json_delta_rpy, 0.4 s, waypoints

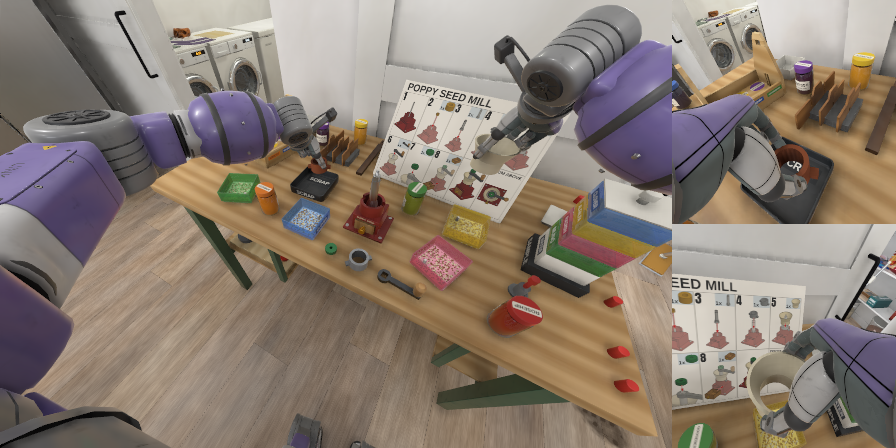R 638 -153 253, 25 23 -94, 69 -73 0, 71, tips 15 6 124, 24 94 125, 7 89 125, -11 43 56. L 668 258 119, 25 -27 -93, -73 -69 1, 26, tips 20 -18 124, 14 -74 125, 6 -45 63, -10 -44 55. Base. Head 18 49. Camera 138 25 502, 62 21 -76, 31 -95 0

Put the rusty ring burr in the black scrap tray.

{"right": {"position": {"x": -0.4, "y": -0.2, "z": -0.2}, "grip": 0.57, "thumb": {"thumb_x": 2.0, "thumb_y": 29.9, "thumb_z": -2.9}, "index": {"index_x": -1.4, "index_y": -19.0, "index_z": 0.9}, "middle": {"middle_x": -0.6, "middle_y": -14.9, "middle_z": -2.0}, "ring": {"ring_x": 0.0, "ring_y": 0.0, "ring_z": -0.1}}, "left": {"position": {"x": 13.4, "y": 25.7, "z": -38.3}, "rotation": {"roll": 0.2, "pitch": -0.3, "yaw": 1.1}, "grip": 0.11, "thumb": {"thumb_x": -1.5, "thumb_y": -36.0, "thumb_z": -12.0}, "index": {"index_x": 6.2, "index_y": 36.5, "index_z": -13.1}, "middle": {"middle_x": 0.0, "middle_y": 0.0, "middle_z": 0.4}, "ring": {"ring_x": 0.0, "ring_y": 0.6, "ring_z": 0.3}}, "base": {"forward": 0.0, "left": -0.1, "turn_left": 0.0}}
